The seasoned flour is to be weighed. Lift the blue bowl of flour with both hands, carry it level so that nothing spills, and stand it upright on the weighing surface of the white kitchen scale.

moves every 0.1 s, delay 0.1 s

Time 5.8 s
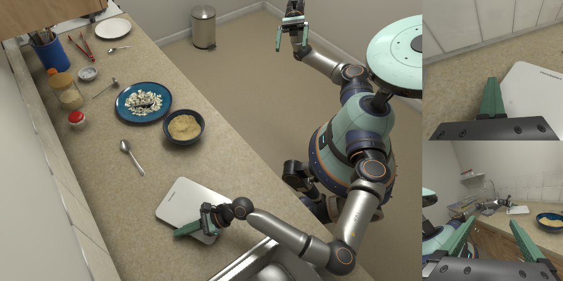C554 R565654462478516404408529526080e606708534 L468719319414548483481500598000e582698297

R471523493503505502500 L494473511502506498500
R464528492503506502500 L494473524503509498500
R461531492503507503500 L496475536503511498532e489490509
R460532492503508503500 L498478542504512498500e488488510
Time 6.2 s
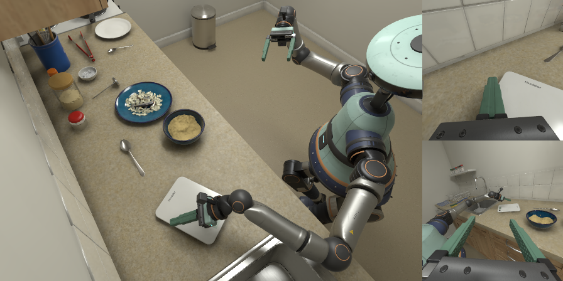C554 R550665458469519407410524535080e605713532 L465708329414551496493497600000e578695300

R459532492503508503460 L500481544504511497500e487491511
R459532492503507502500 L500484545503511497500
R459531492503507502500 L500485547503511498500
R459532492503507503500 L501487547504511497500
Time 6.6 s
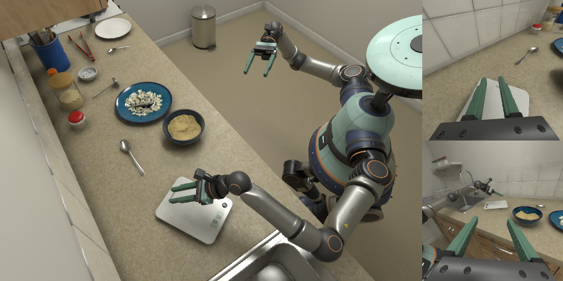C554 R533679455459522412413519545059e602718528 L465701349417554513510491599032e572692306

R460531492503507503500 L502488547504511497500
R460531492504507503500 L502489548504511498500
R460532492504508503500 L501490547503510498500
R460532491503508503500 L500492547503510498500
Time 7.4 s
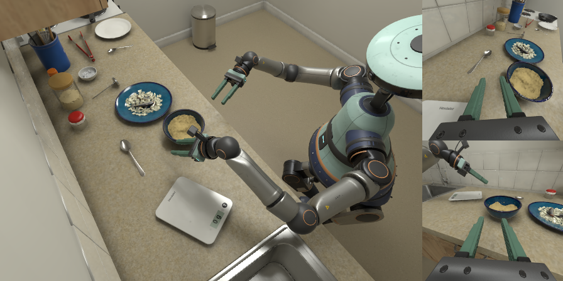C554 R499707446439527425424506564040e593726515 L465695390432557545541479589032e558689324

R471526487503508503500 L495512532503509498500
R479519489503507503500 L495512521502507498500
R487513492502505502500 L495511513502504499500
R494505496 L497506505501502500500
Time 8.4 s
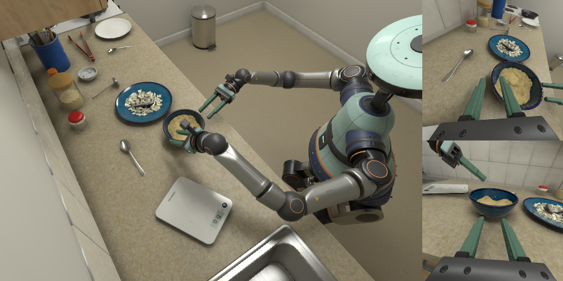C554 R489717441431527433430500572040e589728508 L463701401439557554550474583032e555692332

R492503492 L494513506
R490504491 L492516508
R489504490 L492518509
R491503491 L492517509
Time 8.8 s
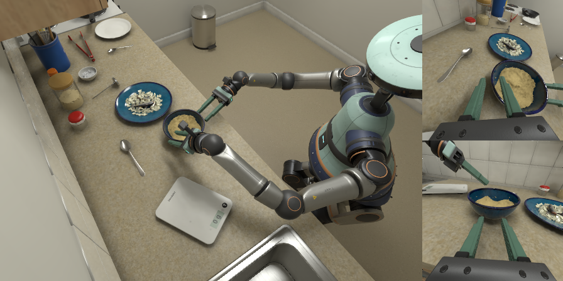C554 R485718437431527433430500572040e586728504 L460706404439557555550474583032e553695335

R493502493 L494514507
R496501496 L496510506
R498501498 L498505503
hold
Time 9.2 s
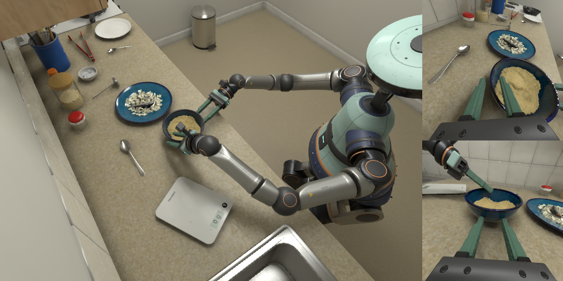C554 R483719435431527433430500572040e585727502 L458712407439557554550474583032e553696338

hold
L500500500500500500468
hold
hold
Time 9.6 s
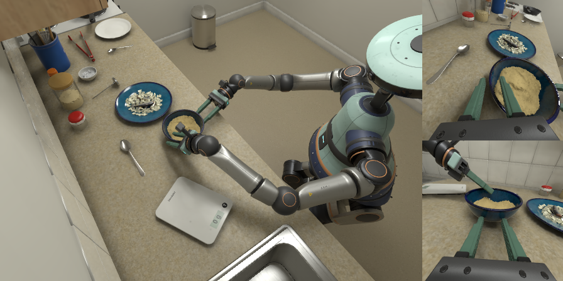C554 R482719435431527433430500572040e585727502 L458712407439557554550474583028e553696338

hold
hold
hold
hold
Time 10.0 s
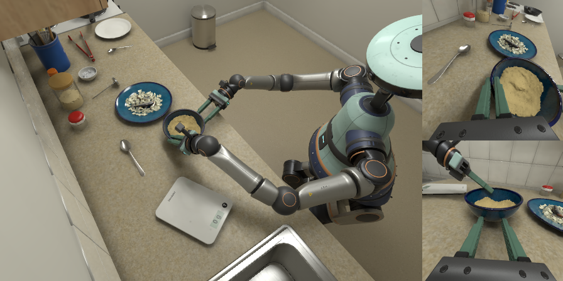C554 R483719434431527433430500571041e585727502 L457712407438557554549474583007e553696338

hold
hold
R496500498
R494500496 L501500501
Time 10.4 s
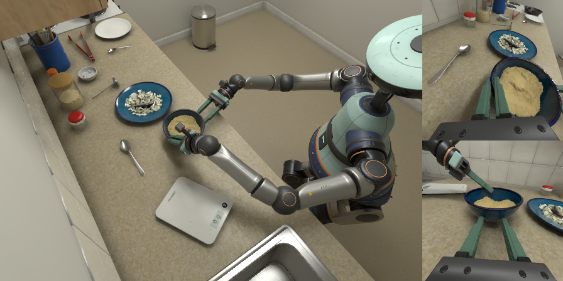C554 R483719434432527433430500571041e585727502 L457712407438558554548474584007e553696338

R495496495 L502496502502502499500
R496490496 L503490503504502498500
R498481493 L505482500504502498500
R500476488 L507476495
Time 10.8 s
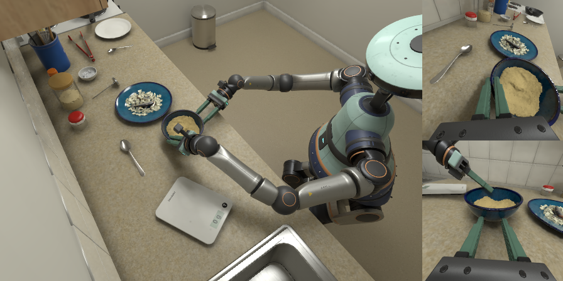C554 R482717433432528433430500571041e583725501 L456710405438557554547472584007e553695338

R501479476500500500500 L508478483502502500500
R502483466 L510482472502501500500
R504487457499499501500 L511486463502501499500e512495471
R505489455499499501500e490497474 L512488461502501499500e512497470
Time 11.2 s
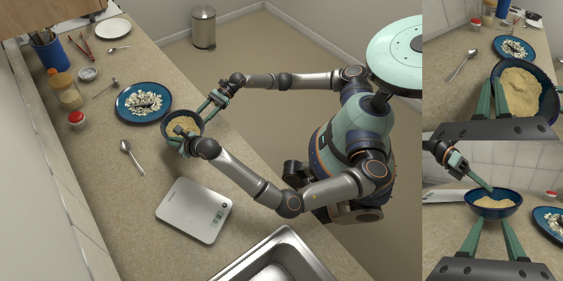C554 R483710422432529432429500570041e580721495 L458703394438557554546471584007e556692329

R504491455 L512490460501500500500
R504492454500499500500 L512491459
R505493454 L512492460502501499500
R505494453499499501500 L512493459502500499500
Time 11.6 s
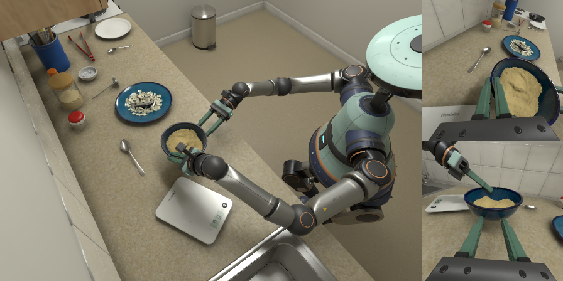C554 R486707403434529430427500569041e576719484 L462700375437557552545472585007e562693318

R504496453 L511495459
R504498453499499500500 L511497459502500499500
R505501454500499500500 L511500460
R505502454 L511501461
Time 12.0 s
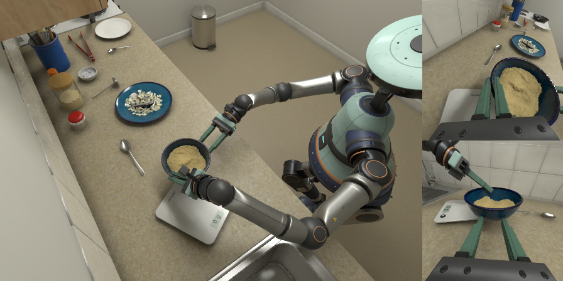C554 R488706384436528429426500567041e574716471 L465699355436557551543471586007e568694310

R504503455500499501500 L511502462502500500500
R504504458e500486472 L511502464
R504504465499500500500e500485478 L510503471502501499500
R502504472499500500500e500485481 L508503479502501499500
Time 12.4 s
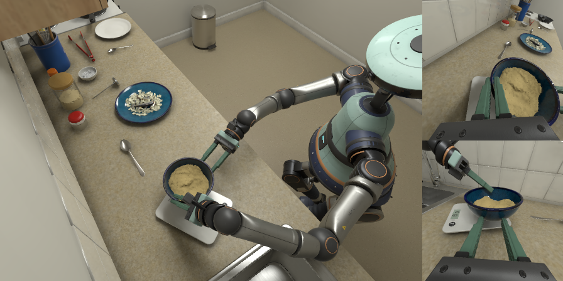C554 R491709366437528428424500566041e574712460 L468701336435557550541472586007e574695304

R500505480 L506504487
R500505487 L505504494502501499500
L504502501
hold
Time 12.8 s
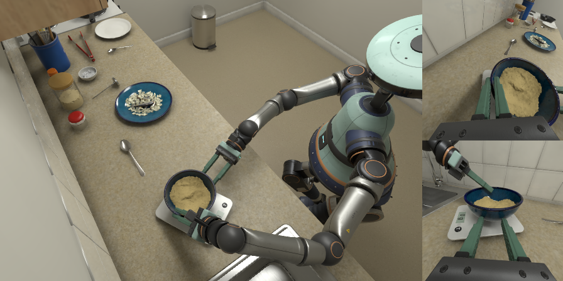C554 R492711359438528427424500565040e575710456 L470704329434557549540472587007e576696302

R498498498 L503497505
hold
R498499498 L503498505
R498502498 L503501505
R498506498 L503505506
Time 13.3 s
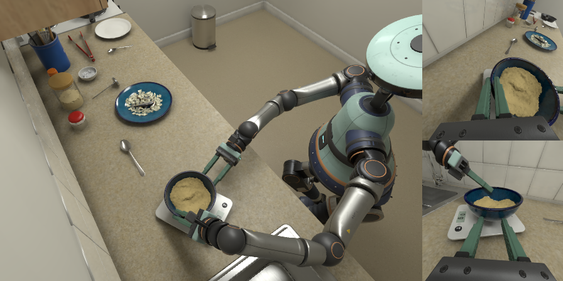C554 R492712359438528427424500565041e575711456 L470705329434557549540472587007e576696302

R498507498 L503507506
R498506498 L504506506
R499503498 L504502505
hold
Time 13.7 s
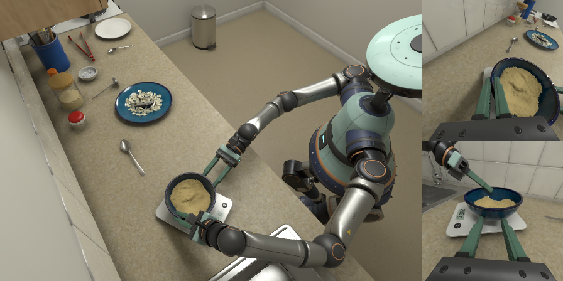C554 R492715359438528427424500565040e575712456 L470707329434557549540472587007e577697301

hold
hold
L503501506502502499513
hold
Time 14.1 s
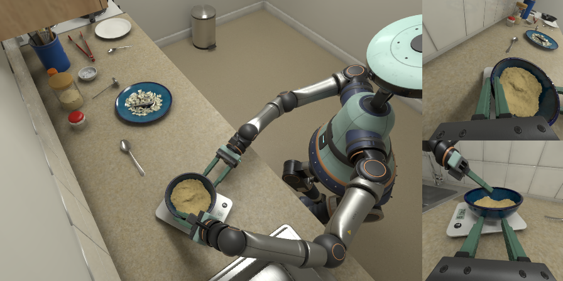C554 R492715359437528427424500565040e575712456 L470707330434557549540471587011e577697301

L502501504501502499500
hold
R501498501 L501496500501501500512
R503497504 L502489497
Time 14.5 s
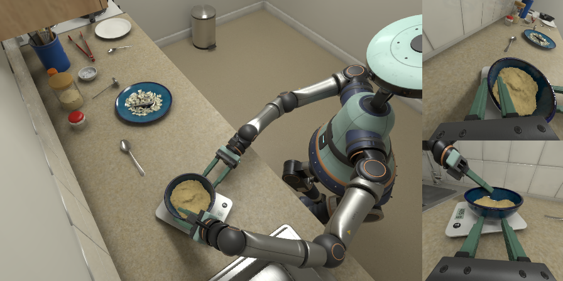C554 R492715359437528427424500565040e575712456 L471707331435556551542470586029e577697302

R506497510 L506480497499499500500
R510496516 L510470503498498501500
R512493522 L516467514498498502500
R513492527 L521470528497497503500
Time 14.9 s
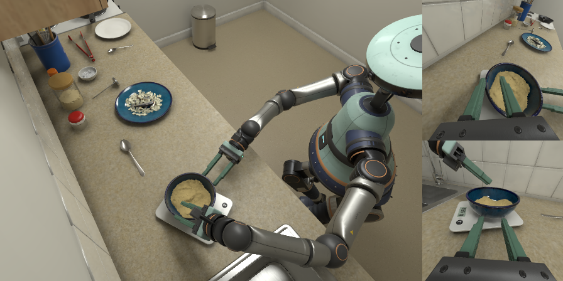C554 R496713366437528428425500566040e575716464 L475695333433556549540472587032e578694300

R511491531 L523480537497496504468
R508489535 L523488543497496504500
R505487535 L523495545496496504500
R502486534 L522501546496496504500
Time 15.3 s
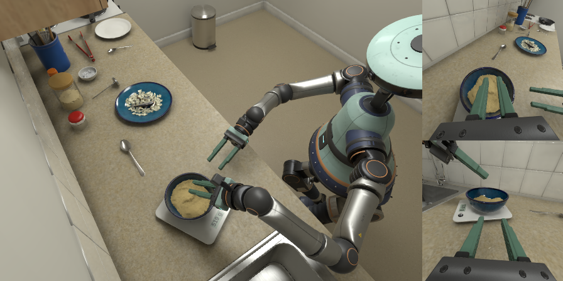C554 R500708380437528428425500566040e575718478 L485689350427555541536480591009e583693297

R501484534 L521509545496496505500
R500484534 L520516544496496505500
R500483533 L518525539495495505500e494502504
R501483532 L513534530495494506500e493504505
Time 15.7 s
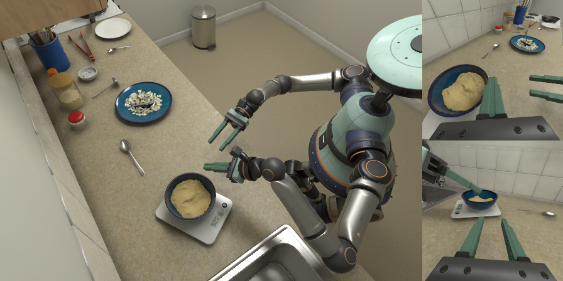C554 R500701395437528428425500566040e576716490 L493696368420551531530489595000e581694298

R502484530 L507540518495494506500
R502488525 L500542503495494506500
R502491518 L496535493496496505500
R502495512 L496524491498498503500
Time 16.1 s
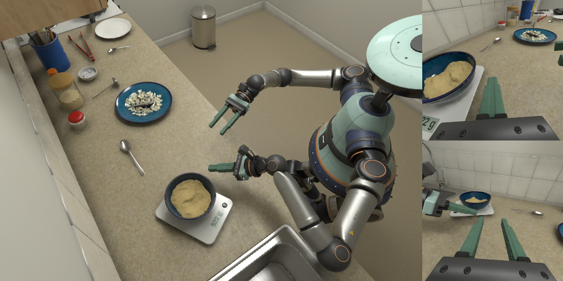C554 R501696406437528428425501566040e578713498 L494713372414546521523499597000e581699298

R501497508 L497514493499499501500
hold
hold
R500500500
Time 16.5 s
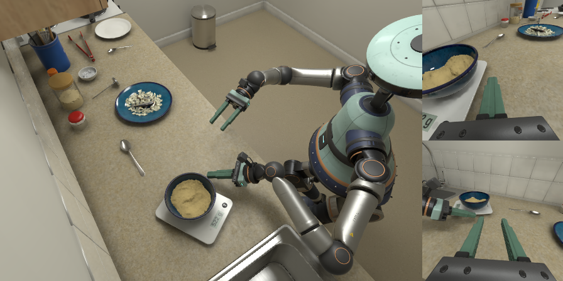C554 R501695408437528427425500566040e579713499 L493716370413545520522500597000e582700298

hold
L499502499
L499506498
L499511495
L498514491500499500500
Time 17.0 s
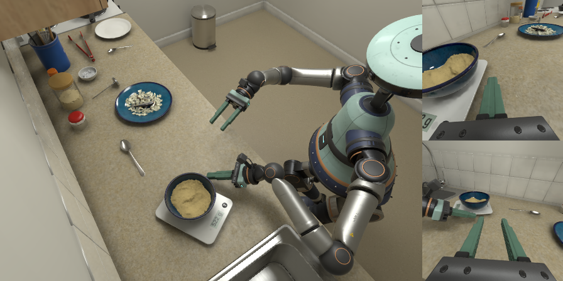C554 R501695408437528427425501566040e579713499 L493719369413545520522500598000e583700297

L496513488
L493507485
L492502484
L492500484
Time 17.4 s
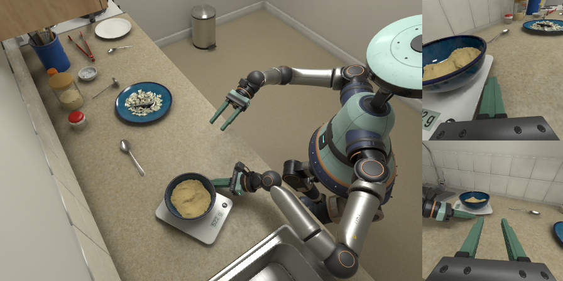C554 R501695408437528427425501566040e579713499 L491722363413545520522500598000e586701295

L490500480
L485500471
L483500466
L482500464
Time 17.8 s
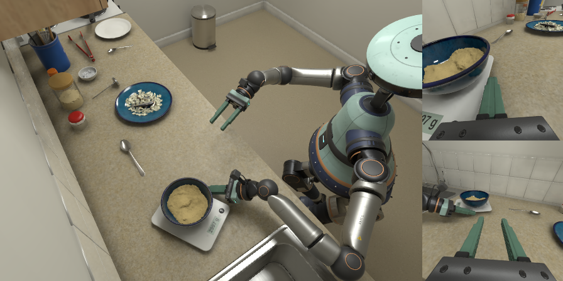C554 R501695408437528427425501566040e579713499 L486722355413545521524499597000e589700293

L483500465
L485501468
L487501473
L490501479
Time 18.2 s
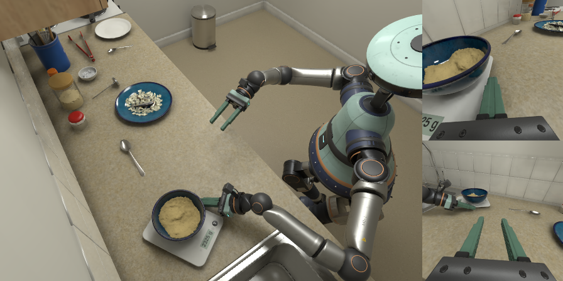C554 R501695408437528427425501566040e579713499 L481722345413545522524499597000e592699292

L493501484
hold
hold
hold
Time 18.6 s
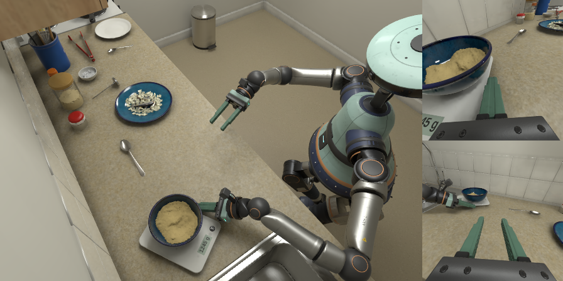C554 R501695408437528427425501566040e579713499 L479722342413545520523500597000e592699292

hold
hold
hold
L499500497
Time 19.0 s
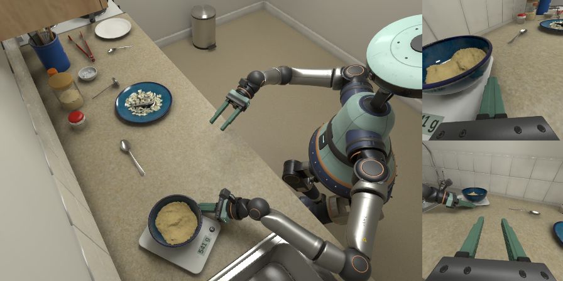C554 R501695408437528427425501566040e579713499 L479722342413545520522500597000e592699292

L502497500
L506493505
L512487513
L516483521
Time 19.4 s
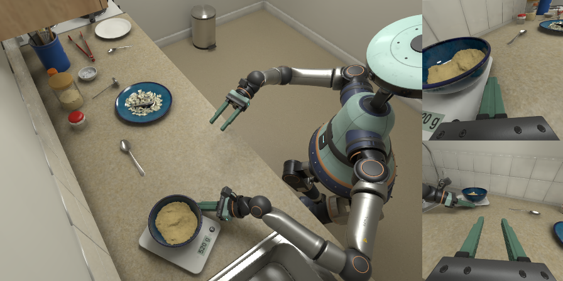C554 R501695408437528427425501566040e579713499 L482719344413545519522500598000e592699292

L520479526
L523478528500500500532e496494501
L521477525e495494501
L516479520e493495503
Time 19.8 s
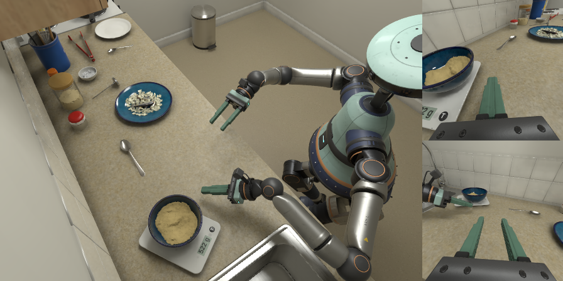C554 R501695408437528427425501566040e579713499 L491710355413545519521500598007e590697293

L512485515
L508489510
L504495505
hold
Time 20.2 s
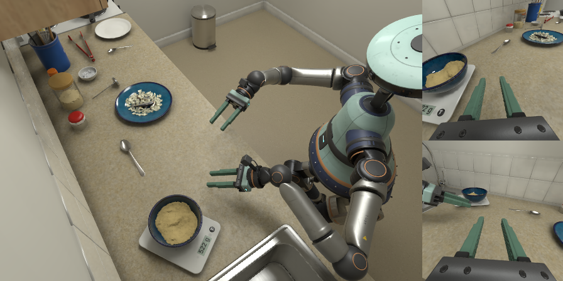C554 R501695408437528427425501566040e579713499 L495705360413545519521500598032e588696294

L500500500
hold
hold
hold
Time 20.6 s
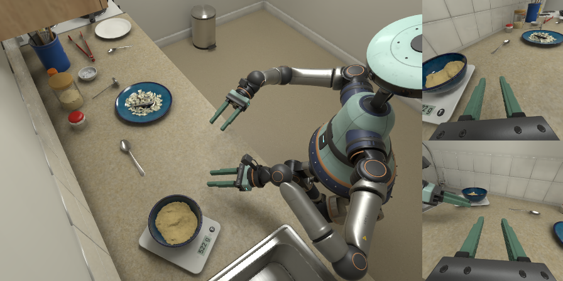C554 R501695408437528427425501566040e579713499 L495705360413545519521500598032e588696294

hold
hold
hold
hold
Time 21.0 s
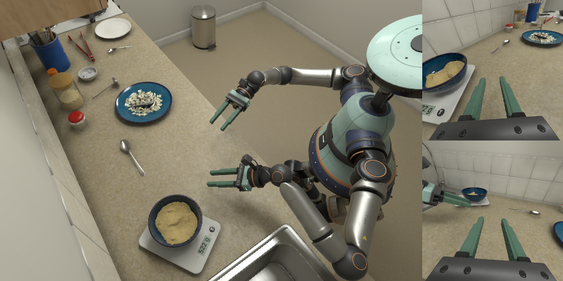C554 R501695408437528427425501566040e579713499 L495705360413545519521500598032e588696294

done
